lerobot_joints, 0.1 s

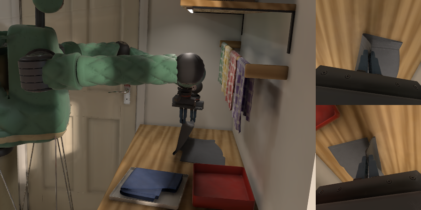R joints 96 15 -105 96 94 -75 17, 735 125 1013, 0 0 -100, -89 45 0, 5. L joints 94 50 -114 81 95 -69 -87, 883 438 923, 0 0 -100, 89 -46 0, 5. Torso joints 756. Base. Camera 250 -1641 1529, 19 95 -23, 98 -18 5
{"right_j1.pos": 96.0, "right_j2.pos": 15.2, "right_j3.pos": -105.5, "right_j4.pos": 96.4, "right_j5.pos": 93.7, "right_j6.pos": -75.3, "right_j7.pos": 16.8, "right_grip.pos": 4, "left_j1.pos": 93.7, "left_j2.pos": 50.0, "left_j3.pos": -114.1, "left_j4.pos": 81.2, "left_j5.pos": 95.4, "left_j6.pos": -68.8, "left_j7.pos": -87.3, "left_grip.pos": 5, "t1.pos": 756.0, "forward.pos": 0.0, "left.pos": 0.0, "turn_left.pos": 0.0}

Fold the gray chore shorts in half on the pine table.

{"right_j1.pos": 96.5, "right_j2.pos": 15.5, "right_j3.pos": -106.5, "right_j4.pos": 94.1, "right_j5.pos": 94.7, "right_j6.pos": -74.6, "right_j7.pos": 14.0, "right_grip.pos": 6, "left_j1.pos": 93.7, "left_j2.pos": 48.6, "left_j3.pos": -113.7, "left_j4.pos": 79.5, "left_j5.pos": 95.9, "left_j6.pos": -69.2, "left_j7.pos": -87.7, "left_grip.pos": 0, "t1.pos": 744.9, "forward.pos": 0.2, "left.pos": 0.2, "turn_left.pos": 0.0}
